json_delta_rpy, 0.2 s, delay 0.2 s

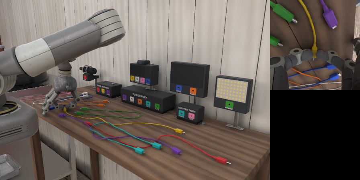R 410 220 14, -2 15 -99, -94 34 7, 5, tips 0 -16 159, 30 98 175, 0 12 160, -30 95 176. Base. Camera -116 -783 392, 70 67 -25, 69 -72 0

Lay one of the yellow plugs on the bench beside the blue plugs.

{"arm": {"grip": 0.04, "thumb": {"thumb_x": 0.0, "thumb_y": -10.0, "thumb_z": 5.0}, "middle": {"middle_x": 0.0, "middle_y": 14.0, "middle_z": 7.1}}}
